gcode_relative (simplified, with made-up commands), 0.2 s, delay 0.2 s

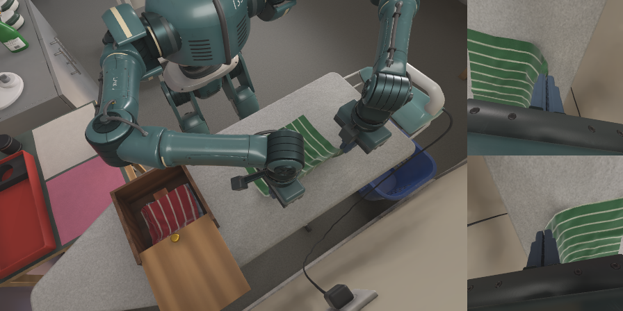R 532 -102 227, 1 0 -100, -100 2 -1, 1. L 533 120 230, 0 1 -100, 100 -2 0, 2. Base. Camera 660 -255 813, -40 19 -90, 52 85 -6

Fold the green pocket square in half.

T1 G91 G1 X-33.6 Y1.3 Z-12.3 A0.0 B-0.5 C-0.7 S0.0
T2 G91 G1 X-31.5 Y0.0 Z-11.7 A0.0 B-0.7 C-0.4 S0.0
